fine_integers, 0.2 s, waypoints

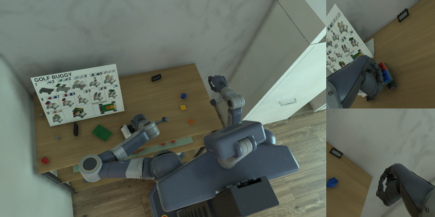R 520 -208 151, 50 0 -86, 86 9 50, 0, tips 18 40 106, 20 51 108, 7 44 67, -10 42 60, -22 40 55. L 397 231 55, 1 0 -100, -97 -23 -1, 0, tips 18 -40 105, 20 -50 106, 7 -44 69, -9 -40 62, -21 -39 56. Base. Camera -117 363 1268, 43 -20 -88, -28 -96 9
52004,-20839,15098,18334,19970,4924,0,1751,3967,10553,1997,5124,10783,675,4422,6747,-1001,4156,6039,-2171,4032,5458,39706,23102,5503,-24622,19379,-107,0,1772,-4003,10466,1977,-5035,10585,670,-4383,6935,-948,-3999,6173,-2052,-3945,5628,0,0,0

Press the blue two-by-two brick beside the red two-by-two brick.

52085,-20773,15047,18335,19976,4898,0,1802,4148,10442,1941,5030,10729,673,4417,6719,-1017,4178,6042,-2080,4009,5410,39578,23172,5237,-24684,19417,-7,58,1840,-4979,10002,2124,-4001,10104,670,-4383,6635,-948,-3999,5873,-2004,-3941,5477,-12,-1,5
